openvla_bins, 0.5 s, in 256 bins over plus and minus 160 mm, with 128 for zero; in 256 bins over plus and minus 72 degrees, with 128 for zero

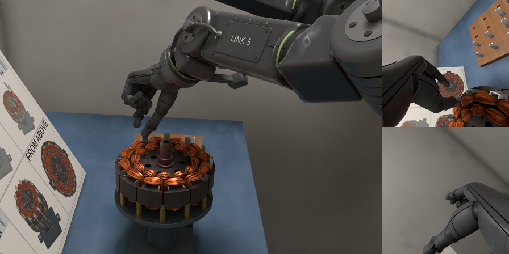R -165 -306 963, -62 22 -75, -76 -38 52, 81, tips 13 -10 103, 18 89 104, 3 90 105, -11 90 102, -24 88 86. L -75 -2 854, -39 89 26, 48 43 -77, 11, tips 11 -23 104, 13 -56 106, 5 -36 62, -8 -34 55, -18 -33 50. Base. Camera 572, 6 -89 -46

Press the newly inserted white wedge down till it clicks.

128 128 128 128 128 128 255 128 128 128 128 128 128 128 128 128 128 128 128 128 128 128 128 127 128 128 128 128 31 129 127 128 128 128 128 128 128 128 128 128 128 128 128 128 128 128 128
